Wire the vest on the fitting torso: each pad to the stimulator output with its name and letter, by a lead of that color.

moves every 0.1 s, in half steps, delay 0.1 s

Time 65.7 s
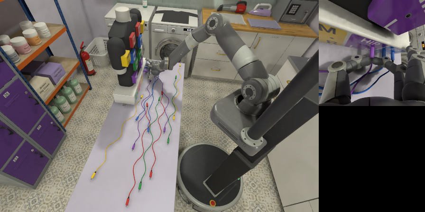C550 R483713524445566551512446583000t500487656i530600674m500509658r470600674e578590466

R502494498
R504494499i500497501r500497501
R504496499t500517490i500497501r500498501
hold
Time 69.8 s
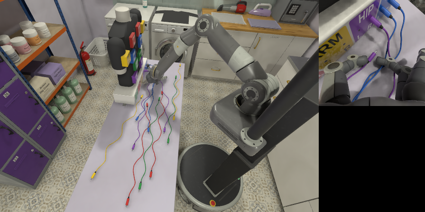C550 R489720504480578559587485548019t500478657i530624657m500520660r470625657e562588455

hold
hold
Rt500503501m500496500
Rt500504501m500495500
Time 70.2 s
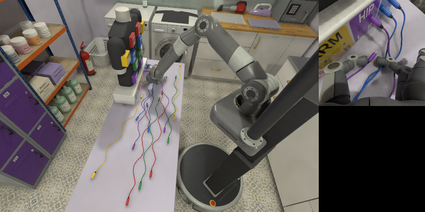C550 R489720504480578559587485548019t500478657i530624657m500520660r470625657e562588455

Rm500495500
Rt500504500m500495500
Rt500503500m500495500
Rt500503500m500495500
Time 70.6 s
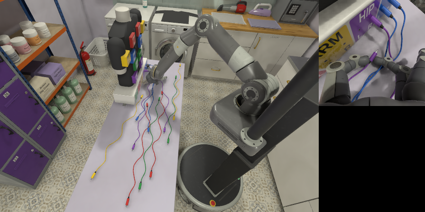C550 R489720504480578559587485548009t500482658i530624657m500515660r470625657e562588455

Rt500502498i500499501m500495497r500499501
Rt500502498i500497503m500495497r500498502
R500502500t500503498i500495504m500495497r500497503
Ri500495504m500495498r500496503
